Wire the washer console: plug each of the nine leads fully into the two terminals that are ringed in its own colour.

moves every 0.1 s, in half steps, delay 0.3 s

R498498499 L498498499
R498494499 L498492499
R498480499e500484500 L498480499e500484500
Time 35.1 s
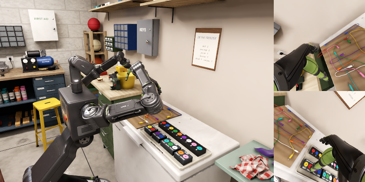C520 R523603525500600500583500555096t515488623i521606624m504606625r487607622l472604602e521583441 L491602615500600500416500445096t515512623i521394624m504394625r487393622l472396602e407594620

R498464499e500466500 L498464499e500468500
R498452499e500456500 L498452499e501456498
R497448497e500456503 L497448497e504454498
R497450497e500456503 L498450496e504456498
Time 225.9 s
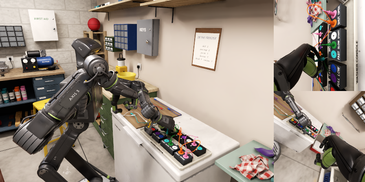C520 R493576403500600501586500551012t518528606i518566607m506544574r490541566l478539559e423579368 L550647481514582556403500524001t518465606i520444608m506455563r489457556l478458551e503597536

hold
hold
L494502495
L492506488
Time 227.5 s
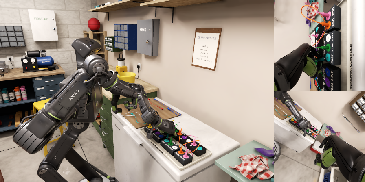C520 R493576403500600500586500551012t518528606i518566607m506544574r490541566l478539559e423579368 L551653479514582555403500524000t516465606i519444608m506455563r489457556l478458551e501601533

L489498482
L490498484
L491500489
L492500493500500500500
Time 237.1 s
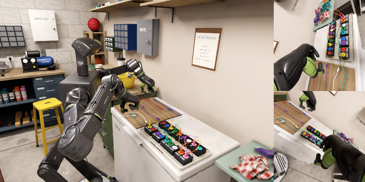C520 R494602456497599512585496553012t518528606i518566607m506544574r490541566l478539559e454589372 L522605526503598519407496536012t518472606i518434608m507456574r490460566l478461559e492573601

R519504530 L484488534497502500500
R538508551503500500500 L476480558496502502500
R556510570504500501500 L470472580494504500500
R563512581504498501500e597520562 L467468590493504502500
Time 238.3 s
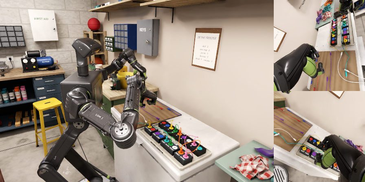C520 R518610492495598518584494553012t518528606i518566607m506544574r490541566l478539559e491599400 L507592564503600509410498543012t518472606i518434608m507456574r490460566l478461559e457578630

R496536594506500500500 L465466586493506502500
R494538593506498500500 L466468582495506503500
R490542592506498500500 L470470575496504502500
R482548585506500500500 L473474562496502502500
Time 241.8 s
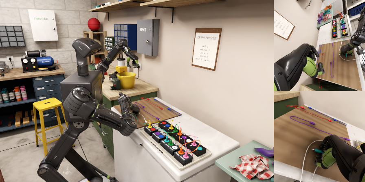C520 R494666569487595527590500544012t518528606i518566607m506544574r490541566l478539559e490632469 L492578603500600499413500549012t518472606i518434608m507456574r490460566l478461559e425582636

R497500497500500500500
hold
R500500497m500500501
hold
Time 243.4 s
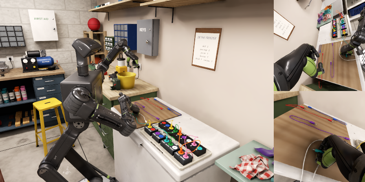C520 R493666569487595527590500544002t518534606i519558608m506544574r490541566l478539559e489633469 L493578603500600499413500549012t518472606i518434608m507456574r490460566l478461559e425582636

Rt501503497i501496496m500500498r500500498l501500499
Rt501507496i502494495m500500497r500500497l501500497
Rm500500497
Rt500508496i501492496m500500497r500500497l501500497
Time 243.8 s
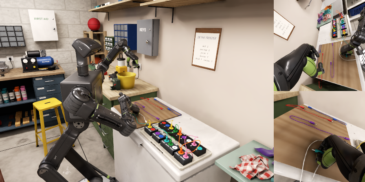C520 R493666569487595527590500544001t517534606i518556608m506544574r490541566l478539559e489633469 L493578603500600500413500549012t518472606i518434608m507456574r490460566l478461559e425582636

R498492496m500500497r500500497
R502470494m500500497l500500498e513480503
R509448487498500499500m500500497r500500497l500500498e531454501
R529436464493498496500e547432485
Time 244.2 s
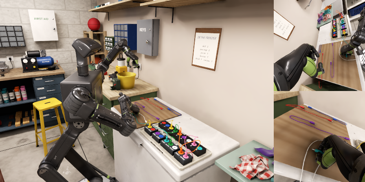C520 R493666569487595527590500544001t518534606i519556608m506544570r490540562l479539556e489633469 L493578603500600499413500549012t518472606i518434608m507456574r490460566l478461559e425582636

R548434441487498494500t500508496m500500497r500501497l500501498e557416467
R559438432485498493500e556404456
R560442428485500493500m500500497r500501498l500501498e545412451
R560442428485500493500e530430450
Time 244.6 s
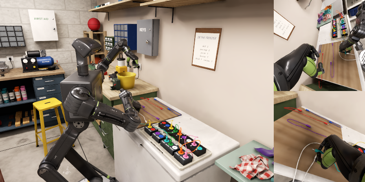C520 R498655564489596524590500544001t518534606i519556608m506544567r490540559l479539554e495624467 L492578603500600499413500549012t518472606i518434608m507456574r490460566l478461559e425582636

R560444428485498493500m500501498r500501498l500501499e520446449
R560446428485498493500e515450449
R560448428485498493500
R561452426485498493500
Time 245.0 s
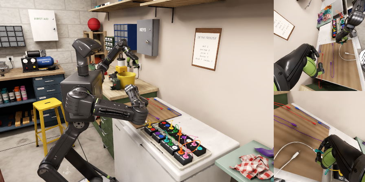C520 R512643548494599513589499545001t518534606i519556608m506544564r490541557l478541551e505606456 L493578603500600500413500549012t518472606i518434608m507456574r490460566l478461559e425582636

R564462423484498491500
R566476420484500491500
R568488418484500491500e495490448
R568494416485498493500
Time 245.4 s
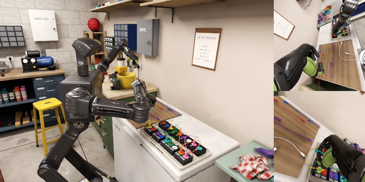C520 R526633532500600502589499546001t518534606i519556608m506545563r490542556l478541551e508596444 L493578603500600499413500549012t518472606i518434608m507456574r490460566l478461559e425582636

R568498416485498493500
R568498418485498490500
R569498417485500490500
R569498417487500491500
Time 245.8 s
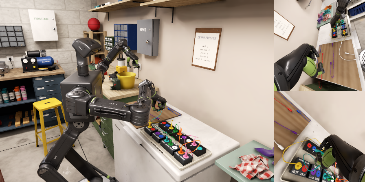C520 R541630514506599490588500547001t518534606i519556608m506545563r490542556l478541551e506593432 L493578603500600499413500549012t518472606i518434608m507456574r490460566l478461559e424582636

R568498416487498491500
R566498417485498490500
R566498417485500490500e489490472
R568498418485500493500e490486475
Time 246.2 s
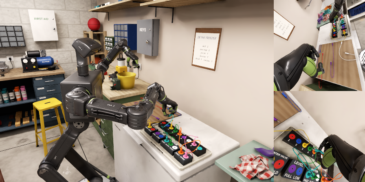C520 R557630495512597479588499548001t518534606i519556608m506545563r490542556l478541551e504591422 L493578603500600499413500549012t518472606i518434608m507456574r490460566l478461559e424582636

R569498417487498491500
R568500416485498490500
R566502417485498490500
R565508419485498490500
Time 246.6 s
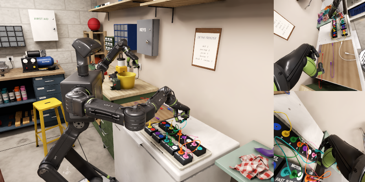C520 R573630477519593469587499549001t518534606i519556608m506545563r490542556l478541551e502589415 L493578603500600500413500549012t518472606i518434608m507456574r490460566l478461559e424582636

R561520423485498490500
R548544438487500491500
R532562459490500494500e501524508
R517562478494498495500
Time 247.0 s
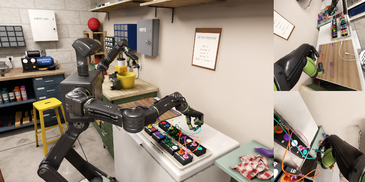C520 R588632459526587459586498550001t518534606i519556608m506545563r490542556l478541551e500590413 L493578603500600500413500549012t518472606i518434608m507456574r490460566l478461559e424582636

R509548487
R502532491
R500514494
R498506499
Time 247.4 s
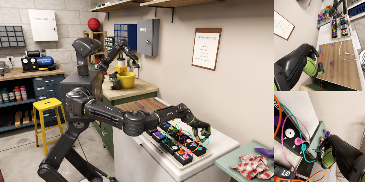C520 R595644451529583453586499551001t518534606i519556608m506545563r490542556l478541551e500594414 L493578603500600499413500549012t518472606i518434608m507456574r490460566l478461559e424582636

hold
hold
hold
hold
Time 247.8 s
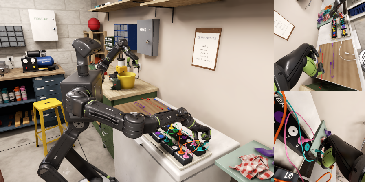C520 R596648450530583453586498551001t518534606i519556608m506545563r490542556l478541551e500597414 L493578603500600500413500549012t518472606i518434608m507456574r490460566l478461559e424582636

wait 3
R490500505
R487504509
R484508510
R485508508
R490508505
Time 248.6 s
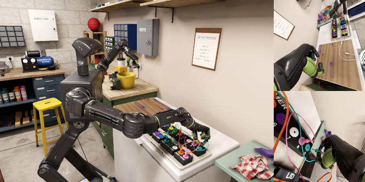C520 R595648452530584454586498551001t518534606i519556608m506545563r490542556l478541551e500597414 L493578603500600500413500549012t518472606i518434608m507456574r490460566l478461559e424582636

R497510500
R507512495
R513512491
R512510492
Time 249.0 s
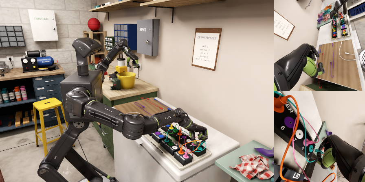C520 R593650453530583454586498551001t518534606i519556608m506545563r490542556l478541551e500598414 L493578603500600500413500549012t518472606i518434608m507456574r490460566l478461559e424582636

R507508495
R500502500
R496498505
R492496509
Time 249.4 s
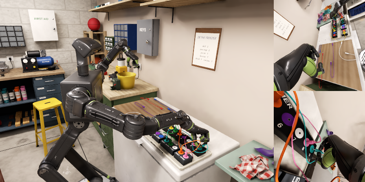C520 R595653452529583453586498551001t517534606i519556608m506545563r490542556l478541551e500600416 L493578603500600500413500549012t518472606i518434608m507456574r490460566l478461559e424582636

R490496512
R488496514
R487498512
R489502509
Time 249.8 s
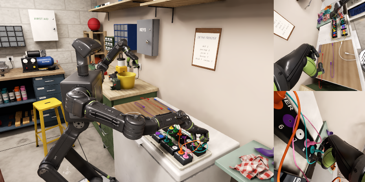C520 R595653453530583454586498551001t516535606i518556608m506545563r490542556l478541551e500600416 L493577603500600500413500549012t518472606i518434608m507456574r490460566l478461559e424582636

R492502503
hold
hold
hold
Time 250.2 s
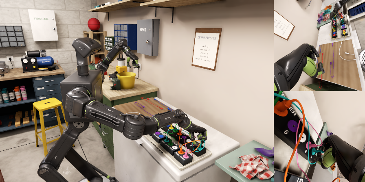C520 R593653456530583454586498551001t516535606i518556608m506545563r490542556l478541551e500600416 L493578603500600499413500549012t518472606i518434608m507456574r490460566l478461559e424582636

hold
R497502497
R495504496t502512494i502488493r499501500
R495506496
R495510496t503513494i501487492
R495512496t503512494i495490493
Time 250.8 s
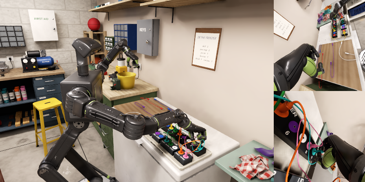C520 R593653456530583454586498551001t516535606i518557608m506545563r490542556l478541551e500600416 L493578603500600500413500549012t518472606i518434608m507456574r490460566l478461559e424582636

R498508496t502508497i498495498
R500506494i500493497
Rt502507497i499494498
Rt502505498i498497499m500500501
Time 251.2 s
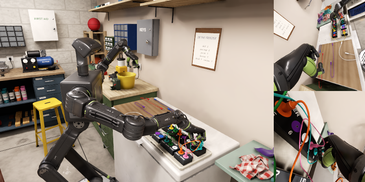C520 R592654457530584454586498551000t516540604i521550605m506545563r490543556l478541551e500601416 L492578603500600499413500549012t518472606i518434608m507456574r490460566l478461559e424582636

Rt502503499i499497499m500500502r500499502l501500502
Rt502504499m500499503l501499502
Rm500499503
R497498495t502501499i500500499m500500502r500499502l501499502
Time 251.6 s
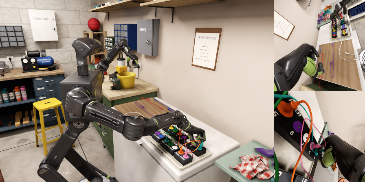C520 R592655457530584454586498551000t516540605i520550606m506545563r490543556l478541551e500602416 L492578603500600499413500549012t518472606i518434608m507456574r490460566l478461559e424582636

R495494496502500501500t502496501i499507501m500500502r500499505l501498503
R500486494511500509500t501492502i498511501m500500507r500499503l500499505
R504476490519498514500i499510501r500500502e502480494
R506468487521496515500t500496500i499508501m500500505r500500503l500500503e502474491
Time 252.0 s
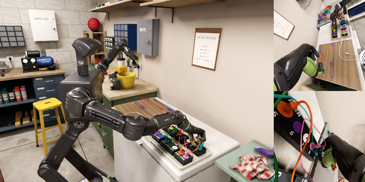C520 R592655457530584454586498551000t516540605i519550607m506544566r490542559l479540553e500602416 L493578603500600499413500549012t518472606i518434608m507456574r490460566l478461559e424582636

R508466488519496514500i499503500
R502478494513498509500m500500501
Ri500499500r500500502
R498498499r500499501
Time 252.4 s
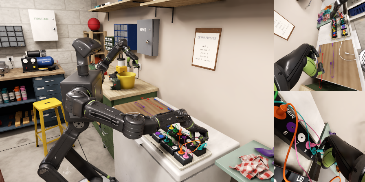C520 R592652455522590464585500552005t517532607i518562608m507544573r490541563l478539558e500598415 L493578603500600500413500549012t518472606i518434608m507456574r490460566l478461559e424582636

R498498499
hold
hold
R498500499t500504500i501495500
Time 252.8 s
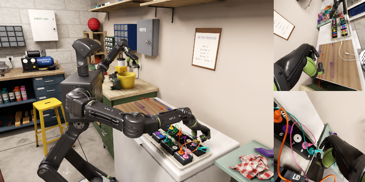C520 R593649455519593469585500553006t517532606i518562608m507544574r490541566l479539559e500597414 L493577603500600499413500549012t518472606i518434608m507456574r490460566l478461559e425583636

R500502500
R500502500t500504500i501495500
R500502497i500495500
Ri500495500
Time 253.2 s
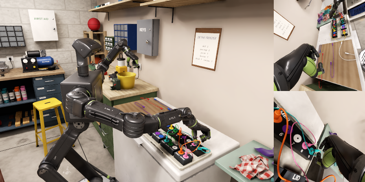C520 R593649455519593469585500553005t517533606i518561608m507544574r490540566l479539559e500597415 L493578603500600500413500549012t518472606i518434608m507456574r490460566l478461559e425583636

R498500499t500496500i500495500
R498502499t500500499i500498499
R498510499t501506497i501494496m500500498r500501498l500501498
R497518497t500504501i500499500m500500501r500500501l500500501
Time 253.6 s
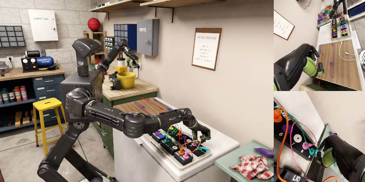C520 R593650455519593469585500553000t518537606i519554608m507544574r490540566l479539559e501597415 L493578603500600500413500549012t518472606i518434608m507456574r490460566l478461559e425583636

R497522497t500503501r500500501l500500501
R497522497t500503501i500500501
R498522499t500504500i501497499
R498520499t500505500i501496499
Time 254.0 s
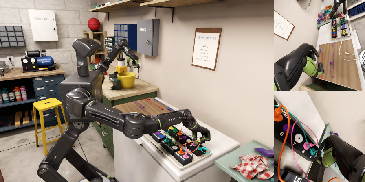C520 R593652456519593469585500553000t518539605i519551607m507544573r490540565l478539558e501599415 L493578603500600500413500549012t518472606i518434608m507456574r490460566l478461559e425583636

R497518497t500500499i500498499
R497516497t501505497i501496497m500500498r500500499l501500499
R498522496t501506496i500495497m500500497r500500497l501500498
R497524497t501507497m500500497l501500497
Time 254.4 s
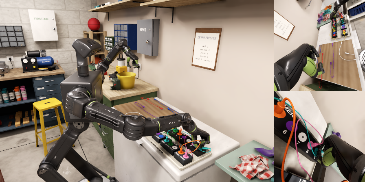C520 R593657456519593469585500553000t517540607i520551608m507544575r490540566l478539560e500601416 L493578603500600500413500549012t518472606i518434608m507456574r490460566l478461559e425583636

Rt501508497i501495498m500500497r500500497
R497522495i501494498m500500497l500501498
Rt501509496i501494497m500500497r500501498
Ri501493497r500501498l500501498
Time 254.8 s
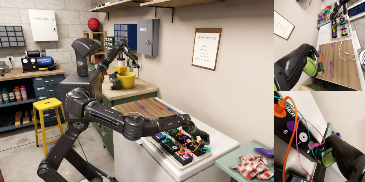C520 R594658456520593470585499553000t517539606i519550606m507544572r490540564l479539558e500602417 L492577603500600499413500549012t518472606i518434608m507456574r490460566l478461559e425583636

Rt502510496m500500498
R497514495t501507497i501495498m499500500
R497504495t501500499i500503500m500500502r500500502l500500502
R498492493t500493500i498510501m500500505r500498503l500499504
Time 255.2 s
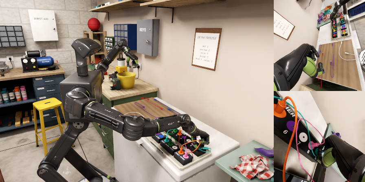C520 R593658456520593470585499553000t517540606i519550606m507544569r490541561l479540555e500602417 L492577603500600499413500549012t518472606i518434608m507456574r490460566l478461559e425583636

R497478495t500492501i498511501m500500505r500498503
R495460496500502497500m500499503r500500502l501499503
R493450496m500500502r500500502l500500501
R495462496l500500501
